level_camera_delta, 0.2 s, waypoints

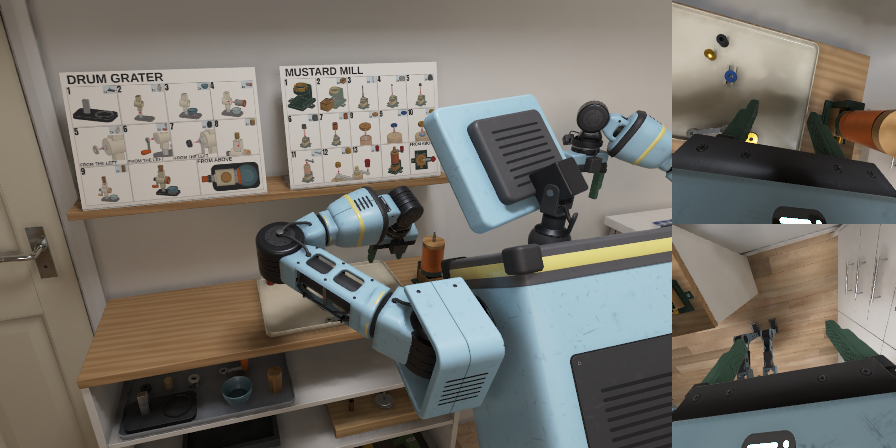R 627 399 1078, 0 100 0, 97 0 26, 110. L 125 542 1022, -13 87 48, 97 0 25, 68. Base. Camera 674, 0 40 92, 100 1 0

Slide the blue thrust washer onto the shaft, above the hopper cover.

R500500500500500500500 L457530511500499500500 B500500500
